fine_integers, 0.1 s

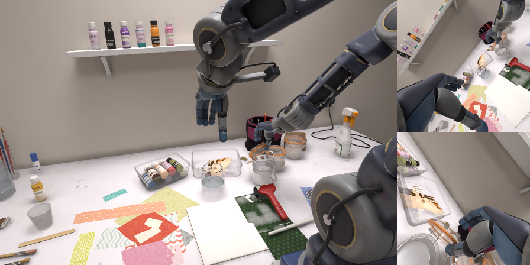R 757 16 889, 27 5 -96, 94 20 27, 44, tips 13 5 105, 17 62 105, 3 62 105, -11 79 102. L 447 288 1099, 0 0 -100, -100 0 0, 81, tips 13 10 103, 18 -89 104, 3 -89 105, -11 -90 102. Camera -9 422 1286, 91 -19 -38, -22 -97 -5
75715,1571,88925,18539,22895,3107,4379,1260,530,10450,1745,6182,10524,322,6155,10515,-1107,7914,10234,44702,28848,109902,22202,-22199,-13,8060,1259,1027,10332,1776,-8897,10428,337,-8946,10526,-1057,-9012,10209

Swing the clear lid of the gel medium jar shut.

74168,1318,88372,18029,22238,4324,3935,1312,1200,10453,1742,6009,10504,322,6140,10476,-1056,6498,10229,44725,28855,109896,22209,-22210,-7,8060,1259,1027,10332,1776,-8897,10428,337,-8946,10526,-1057,-9012,10209
